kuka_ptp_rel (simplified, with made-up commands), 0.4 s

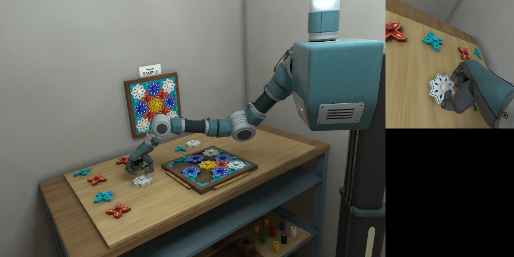R joints 35 21 -24 76 26 -65 9, 664 -169 42, -1 0 -100, 99 15 -1, 17, tips 17 25 106, 17 69 108, 7 44 74, -10 40 66, -22 39 59. Torso joints 828. Base. Camera 292 830 580, 14 -93 -33, -99 -12 -8

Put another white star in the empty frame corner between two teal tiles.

PTP_REL {A1 -1.44, A2 -0.70, A3 -0.20, A4 -2.28, A5 -0.54, A6 3.91, A7 -0.54}
GRIP(10.4)
SET_thumb({thumb_x 1.1, thumb_y 4.9, thumb_z -1.0})
SET_index({index_x 1.4, index_y -5.7, index_z -1.9})
SET_middle({middle_x 0.0, middle_y 0.0, middle_z -2.1})
SET_ring({ring_x 0.0, ring_y 0.1, ring_z -2.0})
SET_little({little_x 0.8, little_y 0.0, little_z -2.0})
